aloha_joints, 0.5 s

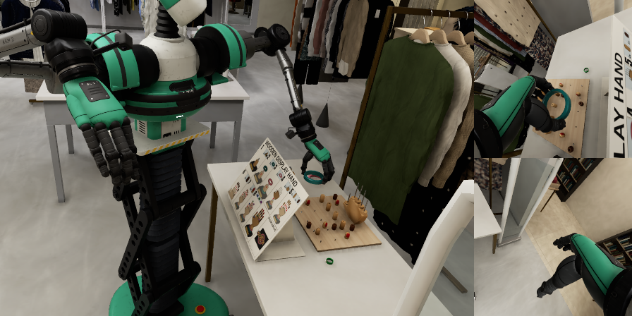R joints 48 102 -21 114 96 -76 20, 391 -412 604, 0 0 -100, 100 0 0, 96, tips 15 -12 123, 21 106 124, 4 106 125, -13 107 122, -28 104 102. L joints 45 100 -88 121 24 -28 74, 330 426 223, -1 1 -100, -99 -14 1, 70, tips 15 -7 125, 21 -91 125, 4 -92 125, -12 -85 122, -28 -86 109. Torso joints 454. Base. Camera 909 -697 937, -57 67 -48, 72 69 10
[0.783, 1.748, -1.531, 2.109, 0.420, -0.487, 1.291, 0.72, 0.015, -0.007, 0.125, 0.021, -0.091, 0.125, 0.004, -0.092, 0.125, -0.012, -0.085, 0.122, -0.028, -0.086, 0.109, 0.834, 1.773, -0.371, 1.991, 1.683, -1.327, 0.352, 1.00, 0.015, -0.012, 0.123, 0.021, 0.106, 0.124, 0.004, 0.106, 0.125, -0.013, 0.107, 0.122, -0.028, 0.104, 0.102, 0.454, 0.000, 0.000, 0.000]

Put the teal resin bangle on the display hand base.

[0.893, 2.022, -1.826, 2.094, 0.162, -0.193, 1.421, 0.57, 0.017, -0.040, 0.120, 0.020, -0.069, 0.124, 0.004, -0.080, 0.124, -0.012, -0.084, 0.122, -0.028, -0.086, 0.109, 0.832, 1.769, -0.365, 1.990, 1.680, -1.332, 0.353, 1.00, 0.015, -0.012, 0.123, 0.021, 0.106, 0.124, 0.004, 0.106, 0.125, -0.013, 0.107, 0.122, -0.028, 0.104, 0.102, 0.454, 0.000, 0.000, 0.000]
